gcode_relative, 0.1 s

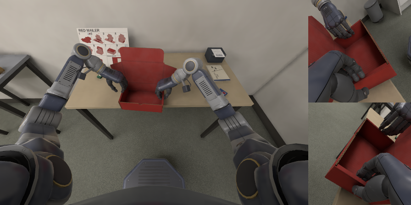R 484 -53 822, -2 0 -100, 8 100 0, 6, tips 15 38 125, 21 59 125, 4 58 126, -13 59 122, -27 57 110. L 512 196 853, -4 -2 -100, 6 100 -3, 20, tips 15 -27 124, 21 -63 125, 4 -63 124, -13 -67 122, -27 -68 109. Base. Head 0 55. Camera 101 -1 1319, 57 0 -82, 0 -100 0

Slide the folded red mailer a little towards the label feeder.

T1 G91 G1 X0.0 Y0.0 Z0.0 A0.0 B0.0 C0.0 S0.0
T2 G91 G1 X0.0 Y0.0 Z0.0 A0.0 B0.0 C0.0 S32.3
T2 M100 (index) 0.0 -1.3 0.2
T2 M100 (middle) 0.1 -1.4 0.3
